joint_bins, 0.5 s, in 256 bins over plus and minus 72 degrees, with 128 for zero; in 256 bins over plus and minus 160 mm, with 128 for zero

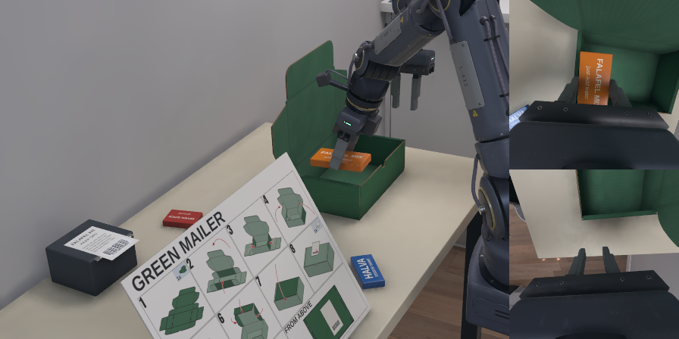R joints 20 28 27 91 -27 68 -81, 483 -232 135, -3 13 -99, 99 12 -1, 31. L joints -48 37 -24 102 -25 38 54, 488 35 115, 34 4 -94, 15 -99 1, 57. Torso joints 458. Base. Camera -305 1340 832, 55 -71 -44, -81 -59 -6

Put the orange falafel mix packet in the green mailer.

128 128 128 128 128 128 128 73 131 132 132 121 131 134 122 123 128 128 128 128
